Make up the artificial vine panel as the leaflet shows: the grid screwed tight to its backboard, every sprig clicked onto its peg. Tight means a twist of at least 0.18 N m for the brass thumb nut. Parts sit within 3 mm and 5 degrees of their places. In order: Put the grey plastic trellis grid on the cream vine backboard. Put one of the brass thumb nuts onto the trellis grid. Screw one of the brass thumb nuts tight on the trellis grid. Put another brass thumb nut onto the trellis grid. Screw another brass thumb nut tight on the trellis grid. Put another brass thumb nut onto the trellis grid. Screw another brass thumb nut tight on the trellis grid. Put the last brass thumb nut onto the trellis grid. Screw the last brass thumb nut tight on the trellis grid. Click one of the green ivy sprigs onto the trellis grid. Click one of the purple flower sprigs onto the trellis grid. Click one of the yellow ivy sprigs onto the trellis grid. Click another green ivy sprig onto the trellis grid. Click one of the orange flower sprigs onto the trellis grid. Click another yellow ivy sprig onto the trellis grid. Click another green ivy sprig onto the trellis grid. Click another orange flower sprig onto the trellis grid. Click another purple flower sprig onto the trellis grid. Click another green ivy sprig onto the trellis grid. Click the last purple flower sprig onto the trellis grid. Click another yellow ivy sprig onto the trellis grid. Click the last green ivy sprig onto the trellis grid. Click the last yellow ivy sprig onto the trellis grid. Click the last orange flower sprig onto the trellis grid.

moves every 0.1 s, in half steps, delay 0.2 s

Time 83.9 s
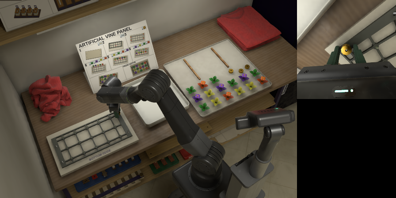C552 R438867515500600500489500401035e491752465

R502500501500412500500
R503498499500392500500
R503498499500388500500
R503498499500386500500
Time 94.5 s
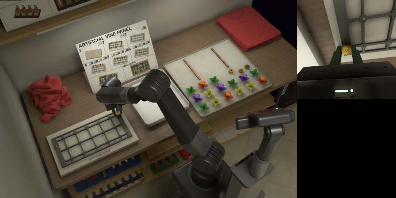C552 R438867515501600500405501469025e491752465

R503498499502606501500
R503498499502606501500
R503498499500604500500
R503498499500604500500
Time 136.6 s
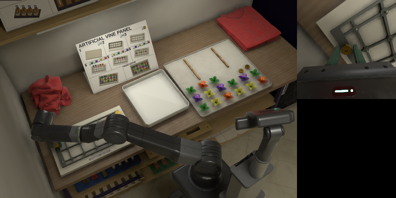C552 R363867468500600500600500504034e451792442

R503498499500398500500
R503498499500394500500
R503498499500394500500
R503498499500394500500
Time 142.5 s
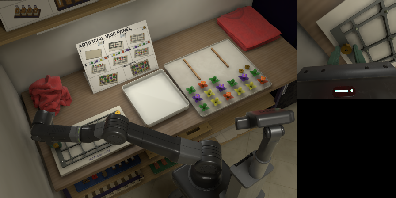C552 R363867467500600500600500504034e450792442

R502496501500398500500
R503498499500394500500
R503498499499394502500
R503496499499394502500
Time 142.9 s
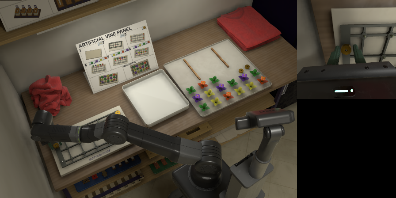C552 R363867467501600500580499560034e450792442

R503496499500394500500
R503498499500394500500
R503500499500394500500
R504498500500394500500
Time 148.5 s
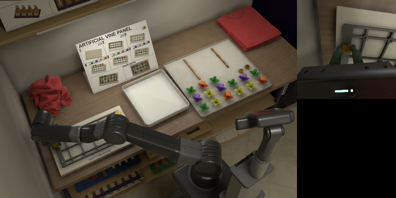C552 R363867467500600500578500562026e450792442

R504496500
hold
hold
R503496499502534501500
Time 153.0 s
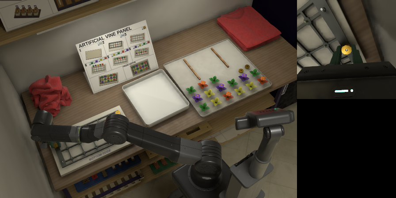C552 R363867467500600500400500493025e450792442

R502496501500548500500
R504496502500520500500
hold
hold
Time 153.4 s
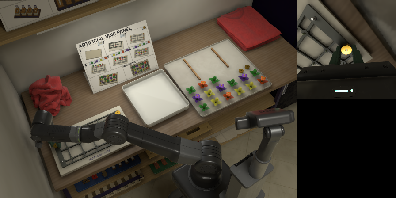C552 R363867467501600500402501522027e450792442

R503496499500502500515
hold
hold
hold
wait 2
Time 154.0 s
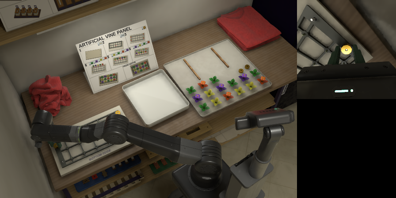C552 R363867467501600500403501523042e450792442

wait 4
R504500500
hold
R503498499
hold
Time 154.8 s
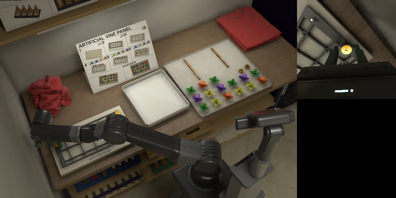C552 R363867467501600500403501524042e450792442

hold
R504480500
R508462501
R531456514501510503500
R556468526500520500500
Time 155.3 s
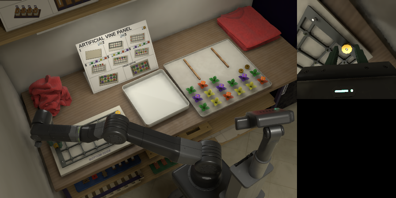C552 R363865467501600500403501524042e451792442

R581478539500528500500
R594492545500532500500
R601496548500534500500
R601496548500536500500
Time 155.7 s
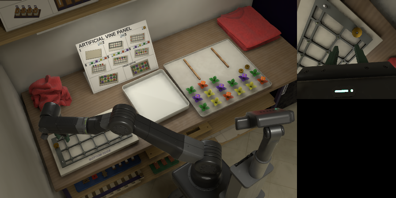C552 R376860474500600500408500539042e459778444

R601496548500536500500
R601496548501534498500
R601498548501534498500
R601498548500534500500
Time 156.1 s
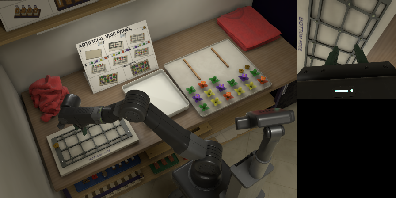C552 R397859484500600500421500561042e472762449

R601498548500536500500
R601496548501536498500
R599496547501534498500
R599498547500534500500
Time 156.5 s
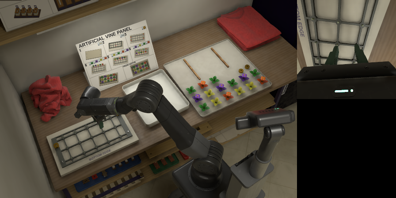C552 R418859495500600500440500580042e485753453

R601498548500536500500
R601498548501536498500
R600496550501534498500
R601498548500534500500
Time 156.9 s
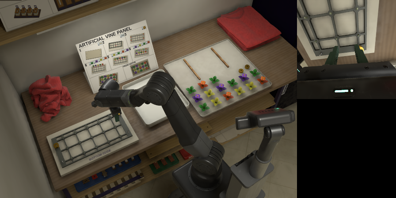C552 R439859505500600500463500593042e496746457

R601498548500534500500
R599498547501536498500
R599498547501536498500
R599498547500534500500
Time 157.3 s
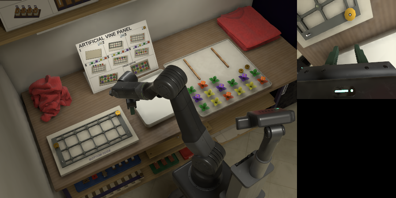C552 R461859516500600500488500599042e507742461

R601498548500534500500
R601498548501536498500
R599498547501536498500
R599498547501534498500
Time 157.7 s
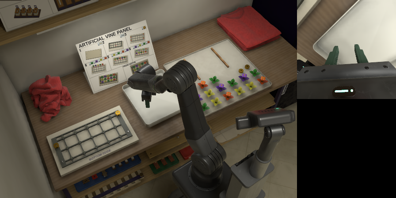C552 R482859526500600500514501599042e516740465

R599498549501534498500
R599498549501534498500
R599498547503536499500
R599498547502536501500
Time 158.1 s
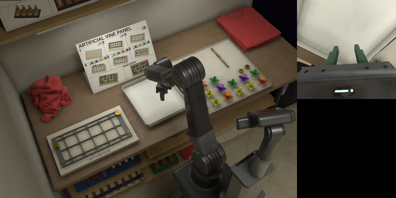C552 R503859537500600500539500592042e524739469

R598498546500534500500
R599500547501534498500
R599498547501536498500
R598498546501536498500
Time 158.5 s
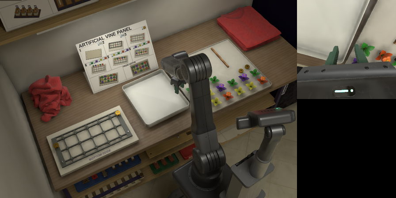C552 R524859547499600500562501579042e531740475

R597498548501534498500
R597498548501534498500
R599498547500536500500
R599498547500536500500
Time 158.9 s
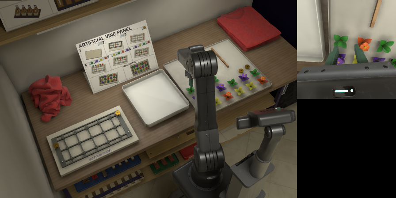C552 R546858558500600500580500560042e539743483

R598498546501534498500
R596498546501534498500
R598498546501534498500
R598498545501536498500
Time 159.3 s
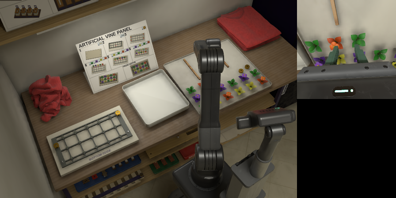C552 R567858568500600500593500537042e548748492

R598498546503536499500
R598498546502534501500
R598498546500534500500
R598498546501536498500
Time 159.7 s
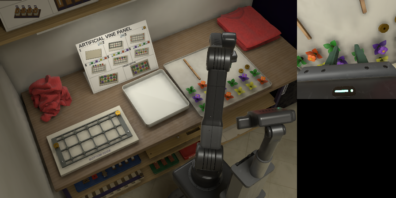C552 R588858579500600500599500511042e558755501

R598498546501536498500
R597498544500534500500
R592498544500532500500
R581498539503530499500
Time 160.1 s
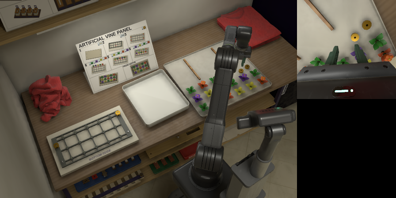C552 R609858589500600500599500485042e569766510

R556502526503520499500
R532506512501512498500
R511504505
R503500499
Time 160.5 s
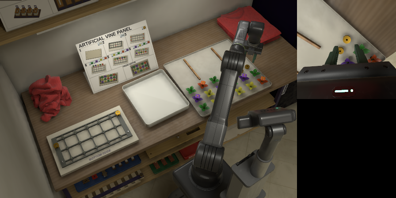C552 R624859597500600500594500467042e578779518

hold
hold
hold
hold
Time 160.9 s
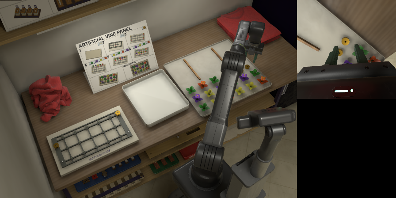C552 R625859597500600500594500466042e579781518

hold
R497498497
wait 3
R498510499
R498524499
R496540498
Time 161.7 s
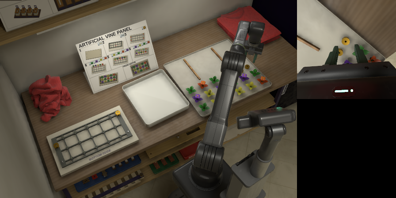C552 R625859597500600500594500466042e579781518

R496546498
R498544499
R498532499
R499522497502500501500
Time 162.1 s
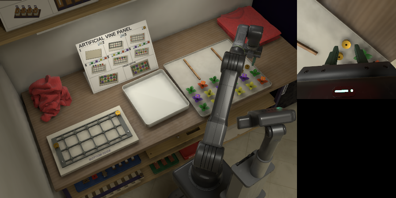C552 R624867597500600500594500466042e579783520

R499518497
R499512497
hold
hold
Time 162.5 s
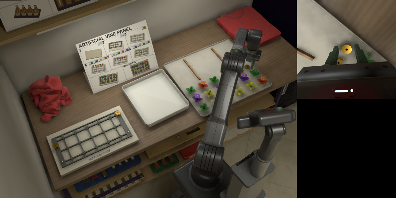C552 R624873597500600500594500466042e580785521

R501496498500500500478
hold
hold
hold
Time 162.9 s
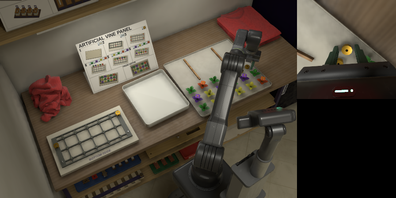C552 R624874597500600500594500466042e580786521

hold
hold
R499498497500500500494
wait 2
R499478497
R495456496
